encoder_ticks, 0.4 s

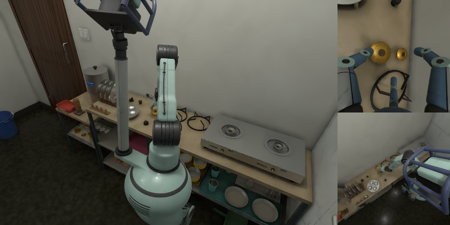R joints -36 34 118 1 -18 52, 447 363 91, 49 42 -76, 85 -41 32, 100, tips 0 -58 147, 50 29 147, -50 29 147. Torso joints 266. Base. Camera -596 -346 917, 70 41 -58, 51 -86 1
1641,2433,3387,2059,1838,2642,100,0,-58,147,50,29,147,-50,29,147,266,0,0,2048

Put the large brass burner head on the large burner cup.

1620,2461,3349,2056,1849,2638,100,0,-58,147,51,29,147,-50,29,147,266,0,0,2048
